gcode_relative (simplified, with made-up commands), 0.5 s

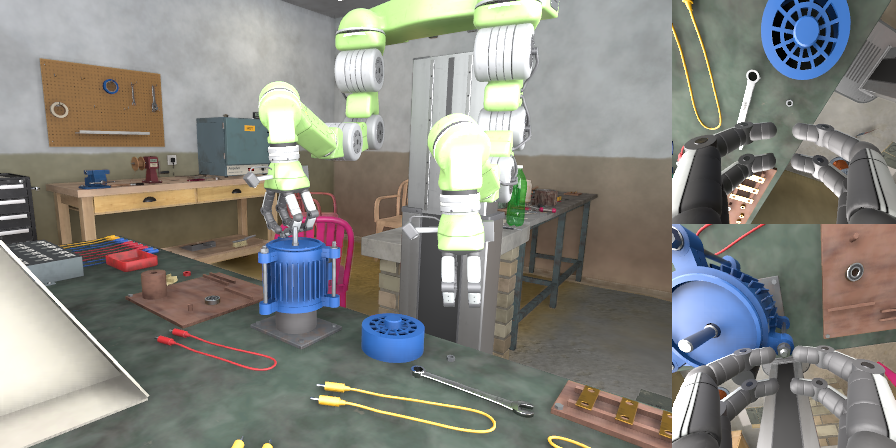R 473 -66 172, -9 1 -100, -13 -99 0, 16, tips 18 -15 131, 18 17 131, -18 14 130, -18 -14 130. L 440 297 104, -3 8 -100, -92 -40 -1, 15, tips 18 15 131, 18 -15 130, -18 -16 131, -18 16 131. Base. Camera 1076 573 356, -75 -64 -18, -65 76 1

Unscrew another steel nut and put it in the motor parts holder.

T1 G91 G1 X12.6 Y13.6 Z0.3 A-0.1 B0.0 C-62.3 S15.1
T1 M100 (index) 0.0 -0.9 -1.0
T1 M100 (middle) 0.0 0.5 1.2
T2 G91 G1 X40.2 Y-22.6 Z97.5 A0.2 B0.2 C25.9 S15.2
